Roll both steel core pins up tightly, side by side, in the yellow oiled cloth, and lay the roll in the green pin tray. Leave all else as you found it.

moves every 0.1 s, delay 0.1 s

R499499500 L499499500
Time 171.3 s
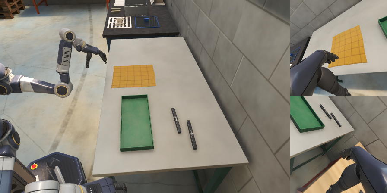C544 R464659294500600500588500548096t515488623i521606624m504606625r487607622l472604602e386660275 L421656485500600500412500452096t515512623i521394624m504394625r487393622l472396602e378671444

R499498500
R498495501e501496500 L498495501e500496500
R498490501e500492500 L498491501e500492500
R498486500e500487500 L498487501e500488500
R499483500e501484501 L498484500e500484500
R499480500e501481501 L499480500e500480500
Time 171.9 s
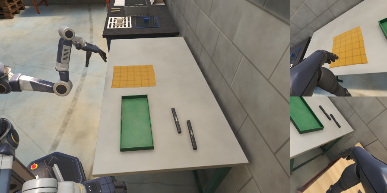C544 R464656294500600500588500548096t515488623i521606624m504606625r487607622l472604602e386656275 L421652485500600500412500452096t515512623i521394624m504394625r487393622l472396602e378667444

R498476501e502478501 L499477500e500477500
R498473501e502475501 L499473501e501475501
R499475501e502477501 L498476501e501477501
R499481500e501482501 L498481500e500482500
R498481500e501482500 L499482500e500482499
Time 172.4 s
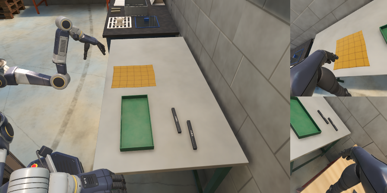C544 R464643294500600500588500548096t515488623i521606624m504606625r487607622l472604602e387644275 L421640485500600500412500452096t515512623i521394624m504394625r487393622l472396602e378655445

R498481500e501482500 L499482500e500482499
R498481500e501482500 L498482500e500482500
R499482501e501482500 L498482500e500483500
R499483501e501484500 L498483501e500484500
R498484501e501485501 L498484501e500484500
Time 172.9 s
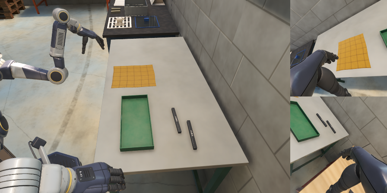C544 R464634294500600500588500548096t515488623i521606624m504606625r487607622l472604602e387634275 L421630485500600500412500452096t515512623i521394624m504394625r487393622l472396602e378645444

R498482500e501484501 L499483501e499483500
R498479500e501480500 L499480500e500480500
R498479501e501480500 L498479500e500480500
R499480500e501480500 L498480500e500481500
R499480500e501481501 L498480501e500481500
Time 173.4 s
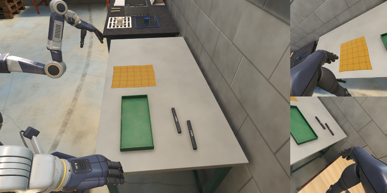C544 R464624294500600500588500548096t515488623i521606624m504606625r487607622l472604602e387625275 L421620485500600500412500452096t515512623i521394624m504394625r487393622l472396602e378635445

R498480501e501481501 L498481501e500481500
R498480501e501481500 L498481500e500481499
R498480500e501481500 L498481500e500482499
R498480500e501481501 L499481500e500481500
R499479501e501480501 L499479501e500480500
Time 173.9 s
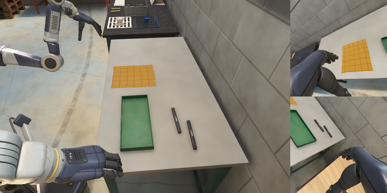C544 R464613294500600500588500548096t515488623i521606624m504606625r487607622l472604602e387614275 L421610485500600500412500452096t515512623i521394624m504394625r487393622l472396602e378625444

R499480501e501481500 L498480501e500481500
R498481501e501482500 L498482501e500483500
R498482500e501483500 L498483500e500483500
R498482500e501483501 L498483500e500483499
R498481500e501482501 L498481500e500481500
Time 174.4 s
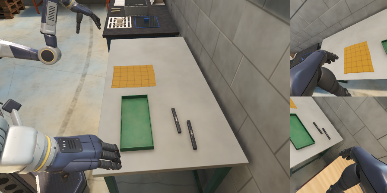C544 R464603294500600500588500548096t515488623i521606624m504606625r487607622l472604602e387604275 L421599485500600500412500452096t515512623i521394624m504394625r487393622l472396602e378615445

R498479501e501480501 L499479500e500480500
R498479501e501480500 L498480501e500480500
R498481501e501481500 L498481501e500482500
R498482500e501482501 L498482501e500482500
R499481500e501481501 L498481500e500482499
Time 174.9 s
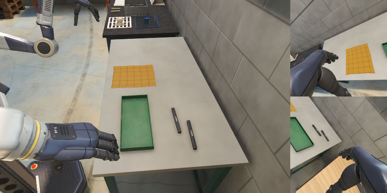C544 R464593294500600500588500548096t515488623i521606624m504606625r487607622l472604602e387594275 L421589485500600500412500452096t515512623i521394624m504394625r487393622l472396602e378604445

R499482501e501482501 L498483500e500483499
R498485501e500485500 L498486500e499486499
R498489500e500489500 L499490501e499490499
R498494500 L499494501
L498498501
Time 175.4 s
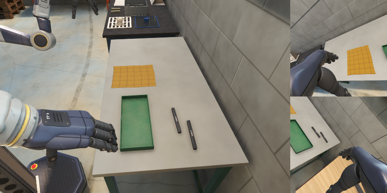C544 R464585294500600500588500548096t515488623i521606624m504606625r487607622l472604602e386585275 L421581485500600500412500452096t515512623i521394624m504394625r487393622l472396602e378596444

hold
hold
hold
hold
L498499500 B504501498
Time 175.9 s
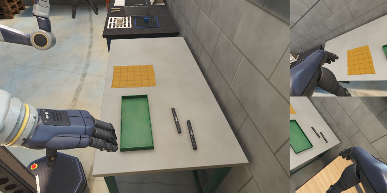C544 R464585294500600500588500548096t515488623i521606624m504606625r487607622l472604602e386585275 L421581485500600500412500452096t515512623i521394624m504394625r487393622l472396602e378596444

B511503495
B519506492
B526509489
B534511486
B540512483
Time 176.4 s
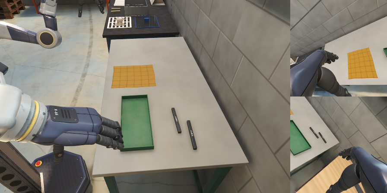C544 R468584297500600500589500545096t515488623i521606624m504606625r487607622l472604602e390585279 L431581488500600500411500455096t515512623i521394624m504394625r487393622l472396602e385596448

B545514481
B549515479
B553516477
B555516476
B555517477
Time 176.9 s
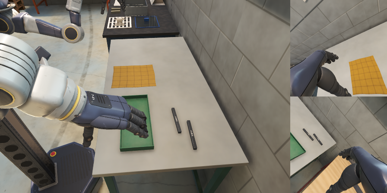C544 R481584304500600500592500538096t515488623i521606624m504606625r487607622l472604602e401585292 L459581498500600500407500462096t515512623i521394624m504394625r487393622l472396602e408596461

B554517477
B552516478
B549515479
B545513481
B539512483
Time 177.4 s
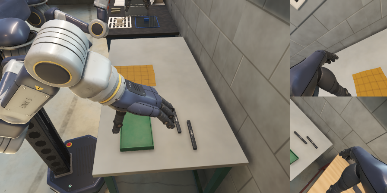C544 R496584311500600500595500530096t515488623i521606624m504606625r487607622l472604602e414585306 L490581507500600500405500470096t515512623i521394624m504394625r487393622l472396602e437596474

B532510486
B525508489
B518506492
B510504496
hold
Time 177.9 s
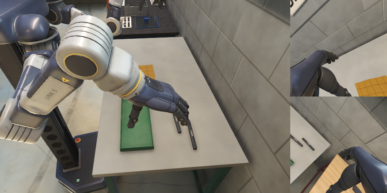C544 R503585314500600500597500526096t515488623i521606624m504606625r487607622l472604602e422585313 L506581509500600500403500474096t515512623i521394624m504394625r487393622l472396602e454596479

hold
hold
hold
hold
hold
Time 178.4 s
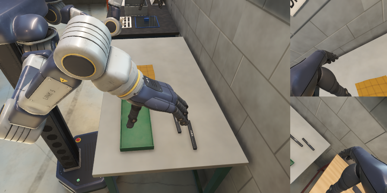C544 R503584314500600500597500526096t515488623i521606624m504606625r487607622l472604602e423585313 L506580509500600500403500474096t515512623i521394624m504394625r487393622l472396602e454596480

hold
hold
hold
hold
hold
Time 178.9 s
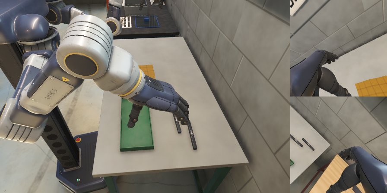C544 R503584314500600500597500526096t515488623i521606624m504606625r487607622l472604602e423585313 L506581509500600500403500474096t515512623i521394624m504394625r487393622l472396602e454596480

Li501500500r500507501l500501500
Li502500500m501500500r500533498l502518507
Lm502500500r502561474l505549500
Li502500500r502555453l507562474
Lr504530452l505543455
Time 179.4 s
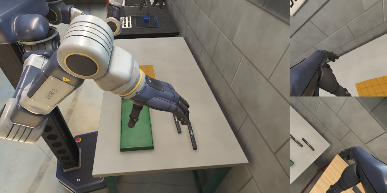C544 R503584314500600500597500526096t515488623i521606624m504606625r487607622l472604602e423585313 L506581509500600500403500474096t515512623i523394624m505394625r486445608l474432608e454596480

Lr502507473l503515462
Lr500501492l501500480
Lr500500495
Ll501500496
Ri501500500r500494501l500499500 Lr500499497
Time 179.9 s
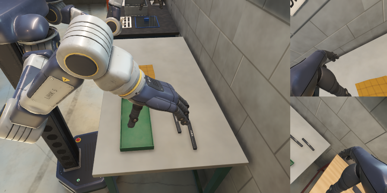C544 R503584314500600500597500526096t515488623i521606624m504606625r487607622l472604602e423585313 L506581509500600500403500474096t515512623i524395624m506394625r490460568l479461561e454596480

Ri502500500m501500500r500467498l502482507
Rm502500500r502438474l505451500 Lr500500499
Rr502445453l507438474
Ri501500500r503470452l505457455
Rl503485459
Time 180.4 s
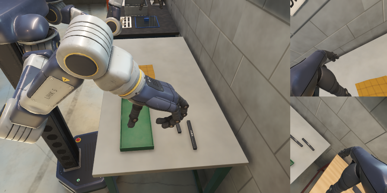C544 R503584314500600500597500526096t515488623i523606624m506606625r490542586l478544591e423585313 L506581509500600500403500474096t515512623i524395624m506394625r490460566l479461560e454596480

Rl500499480
Rl501500494
R501503504t500507501i500490501m500493500r500501496l500500498 L497503506t500493501i500510501m500508500
R506512510500501500500t500512501i500485501m500488500 L493510516500499500500t500488501i500515501m500512500
R512522517500502500500t500512501i500487500m500488500 L490518527t500488501i500513500m500512500
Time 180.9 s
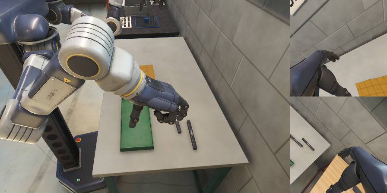C544 R504586315500600500597500526094t515492624i524599625m506602625r490540568l479539560e423585313 L505582511500600500403500474093t515508624i524401626m506398625r490460566l479461559e454596481

R517530524500502500500t500513500i500489500m500488500 L487525538500498500500t500487500i500511500m500512500
R520535528500503500500t500512500i500488500m500488500 L485528544500498500500t500488500i500505500m500512500
R521538528499503500500t500513500i500488500m500488500e508523507 L483529545500498500500t500494500i500506500m500511500
R521538528499503499500t500512500i500489500m501488500e508520507 L483529544500498500500t500495500i500505500m500505500
R520538527500503499500t500510500i500495500m501489500 L483530544500497500500t500497500i500502500
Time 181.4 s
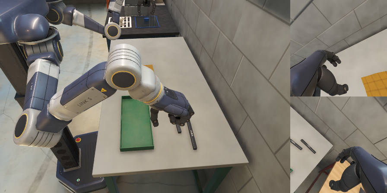C544 R515604328499600500598501521054t515512624i524579625m506582625r490540566l478539560e427596316 L499596532500600500404500471060t515492624i524416625m506417625r490460566l479461559e452606490

R520538528500503499500t500503500i500496500m500495500 L483530544500497500500t501484499i499507500m500506499r500499498l500500499
R521538528500503500500t500502500m500496500 L484529545500498499500t500498500i500501500m500501500r500499500l499500500e491514517
R522537528500503500500 L484530545500498499500l500500501
R521537528500503499500t501511498i500494499m500494498r500500498l501501498 L484530544500497500500r500500501l500500501
R521538528500503499500t500502500i500498500m500498500r501500500l501500500e513515513 L484530544
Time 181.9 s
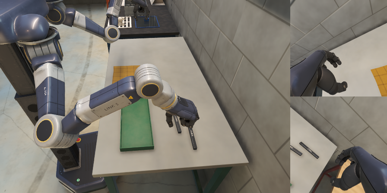C544 R528626343499600500599501515040t515519624i524573625m507573625r490540566l478539560e433607322 L491613556500600500406500466052t515486624i524419625m506419625r490459566l478461560e446615500

R521538528500503499500i500501500m500501500 L484530545500498500500
R521537527500503499500m500503501r500500501 L484530545500497500500
R521538528500503500500 L484530544
R521538528499503500500 L483530544501498499500
R521538527499504499500e518510518 L484529544501497499500
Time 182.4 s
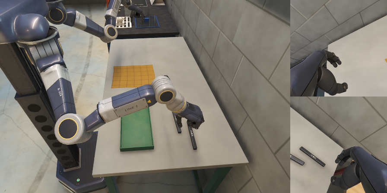C544 R540647358499600500600501510038t515520624i524573625m506573625r490540566l479539560e441616330 L483630581499600499407499463054t515488624i524419625m506419625r490459566l478461560e440619512

R521537527500504499500e518508519 L484529544
R521537527500503499500e519508522 L484529544501498500500
R520538526500503499500e519508524 L484529544501497500500
R519539524500503499500 L484529543500497499500
R515536519 L486526539500498499500
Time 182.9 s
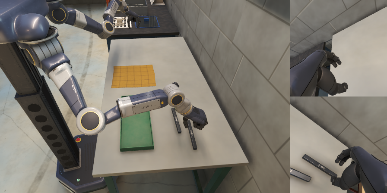C544 R552668373500600500600500503038t515520624i524573625m506573625r490540566l479539560e451621341 L475646605499600499409499458054t515488624i524419625m506419625r490459566l478461560e433619525

R509531512500501499500 L488521532501498500500
R505521506500501499500 L492513521
R501510501 L496504508
L499499501
hold
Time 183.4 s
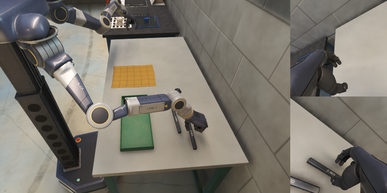C544 R556681378500600500600500502038t515520624i524573625m506573625r490540566l479539560e456624349 L470655617500600499410499456054t515488624i524419625m506419625r490459566l478461560e427615536

hold
R499499500 L499499499
hold
R499498500
R499498500
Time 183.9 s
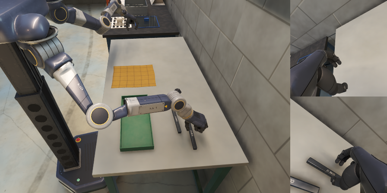C544 R556681378500600500600500502038t515520624i524573625m506573625r490540566l479539560e456624349 L470655617500600500410500456054t515488624i524419625m506419625r490459566l478461560e427615535

hold
hold
R498508500500501500500
R497516500
R497519500
R498518500
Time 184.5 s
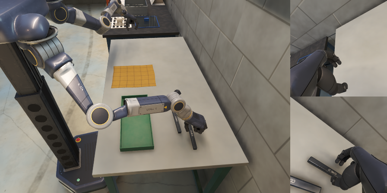C544 R556684378500600500600500501038t515520624i524573625m506573625r490540566l479539560e455625350 L470655617500600500410500456054t515488624i524419625m506419625r490459566l478461560e428615535

R499516500e503501505
R499514499e503500504
R499507499
R498502500
hold
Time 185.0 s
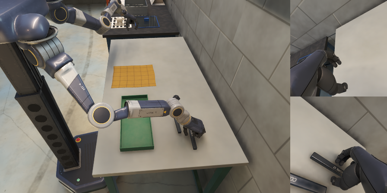C544 R556691378500600500600500501038t515520624i524573625m506573625r490540566l479539560e456626352 L470655617500600500410500456054t515488624i524419625m506419625r490459566l478461560e428615535

hold
R499499500t500505500i500496500m500495500
R499497499
R499497499t500505500i500496500m500495500
Rt500504500i500495500m500495500
Rt500504500m500495500
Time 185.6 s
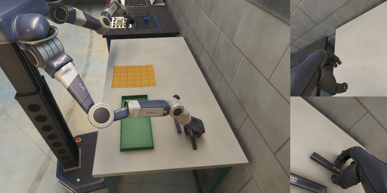C544 R556691378500600500600500501029t515525624i524569625m506568625r490540566l479539560e456626352 L471655617500600500410500456054t515488624i524419625m506419625r490459566l478461560e428615535

Rt500504500i500495500m500495500
Rt500504500i500495500m500495500
Rt500504500i500495500m500495500
Rt500504500i500495500m500495500
Rt500504500i500495500m500500499
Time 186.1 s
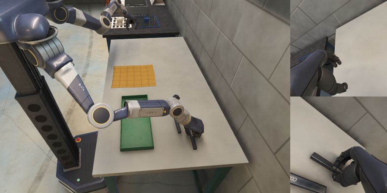C544 R556691378500600500600500501016t515531624i524562625m506561626r490540566l479539560e455626352 L470655617500600500410500456054t515488624i524419625m506419625r490459566l478461560e428615535

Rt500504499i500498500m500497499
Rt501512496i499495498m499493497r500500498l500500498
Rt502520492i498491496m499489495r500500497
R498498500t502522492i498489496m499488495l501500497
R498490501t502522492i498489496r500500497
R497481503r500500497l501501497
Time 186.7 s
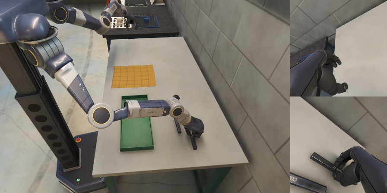C544 R555691378500600500600500501012t515533624i524560625m506560625r490540564l479539558e455626352 L471655617500600500410500456054t515488624i524419625m506419625r490459566l478461560e428615535

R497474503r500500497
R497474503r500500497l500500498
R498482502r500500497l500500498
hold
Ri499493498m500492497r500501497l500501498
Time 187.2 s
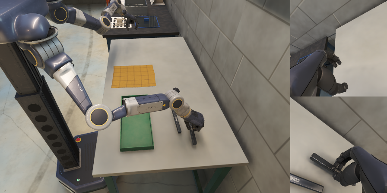C544 R555680380501600500600499501000t515541622i523555624m506555624r490540560l479539554e455625349 L470655617500600500410500456054t515488624i524419625m506419625r490459566l478461560e428615535

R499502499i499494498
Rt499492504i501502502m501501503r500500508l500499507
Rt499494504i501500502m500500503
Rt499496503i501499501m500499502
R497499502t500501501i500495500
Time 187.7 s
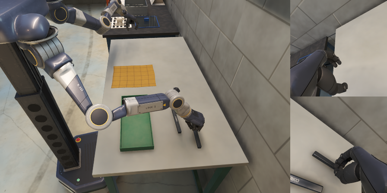C544 R555681380500600500600500501000t515541623i523555625m506552625r491540564l479539558e455625350 L471655617500600500410500456054t515488624i524419625m506419625r490459566l478461560e428615535

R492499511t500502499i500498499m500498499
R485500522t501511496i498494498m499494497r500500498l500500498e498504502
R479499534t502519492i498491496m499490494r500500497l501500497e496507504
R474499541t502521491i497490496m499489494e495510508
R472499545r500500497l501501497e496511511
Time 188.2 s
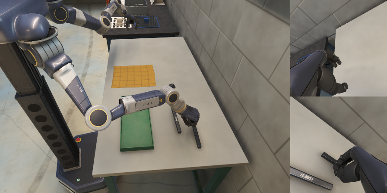C544 R549680389500600500600500501000t515543623i523551625m506549625r490540564l479539558e453627350 L471655617500600500410500456054t515488624i524419625m506419625r490459566l478461560e428615535

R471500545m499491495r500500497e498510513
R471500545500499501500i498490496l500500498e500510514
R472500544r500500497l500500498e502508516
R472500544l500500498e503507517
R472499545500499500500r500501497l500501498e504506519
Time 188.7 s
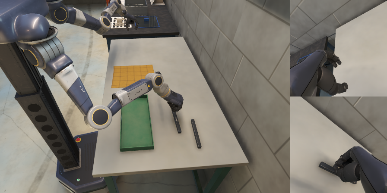C544 R534680414500600500600500501000t515545622i523551625m504548624r491540560l479539554e451633357 L470655617500600500410500456054t515488624i524419625m506419625r490459566l478461560e428615535

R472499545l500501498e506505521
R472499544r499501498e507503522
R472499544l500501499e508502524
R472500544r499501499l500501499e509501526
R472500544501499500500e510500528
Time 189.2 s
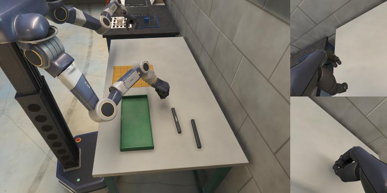C544 R519680439500600500600500502000t515546622i523551625m504547624r490541557l479541552e454636368 L470655617500600500410500456054t515488624i524419625m506419625r490459566l478461560e428615535

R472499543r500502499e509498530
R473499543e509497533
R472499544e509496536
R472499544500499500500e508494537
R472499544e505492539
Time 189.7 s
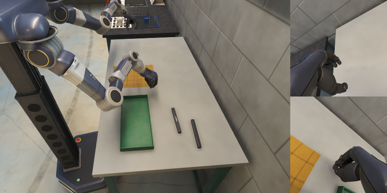C544 R504680463500600500600500503000t515546622i523551625m504547624r490543556l478542551e459635385 L470655617500600500410500456054t515488624i524419625m506419625r490459566l478461560e428615535

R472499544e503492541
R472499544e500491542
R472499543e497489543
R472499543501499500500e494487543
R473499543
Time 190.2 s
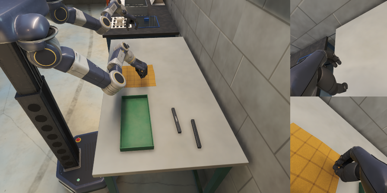C544 R489680488500600500600500504000t515546622i523551625m504547624r490543556l478542551e459630408 L470655617500600500410500456054t515488624i524419625m506419625r490459566l478461560e428615535

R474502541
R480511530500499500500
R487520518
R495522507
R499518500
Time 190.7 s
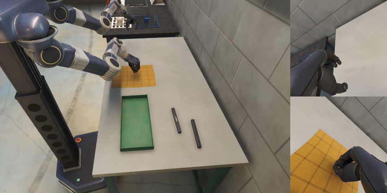C544 R478685507500600499600500505000t515546622i523551625m504547624r490543556l478542551e452625427 L470655618500600500410500456054t515488624i524419625m506419625r490459566l478461560e428615535

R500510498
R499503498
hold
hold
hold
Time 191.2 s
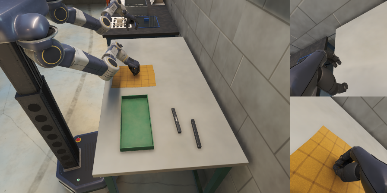C544 R477690508500600500600500505000t515546622i523551625m504547624r490543556l478542551e450626428 L470655617500600500410500456054t515488624i524419625m506419625r490459566l478461560e428615535

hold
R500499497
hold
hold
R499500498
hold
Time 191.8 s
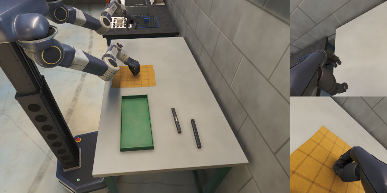C544 R478690507500600500600500505000t515546622i523551625m504547624r490543556l478542551e451627427 L470655617500600500410500456054t515488624i524419625m506419625r490459566l478461560e428615535

hold
R500486498t502513494i498493496m501495496r500500501
R501473496t501498499i500506500m502506500r500499502l501498502
R508469486t500481502i502519502m502521503r500499505l501498505e516496487
R516473474t500475502i501519501m501523502r500498505l501498508
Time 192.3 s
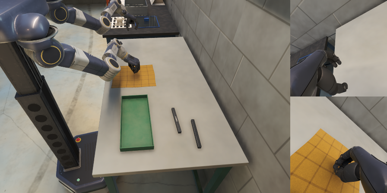C544 R478683506500600500600500506000t516545622i523555625m505551624r490542557l479540552e452626426 L470655618500600500410500456054t515488624i524419625m506419625r490459566l478461560e428615535

R523483463500501500500i500515500m501519501r500499504l500499506
R527494456
R528500454r500500502e510510459
R528501455r500500502l500500501e507508460
R528501455r500500502e503508461
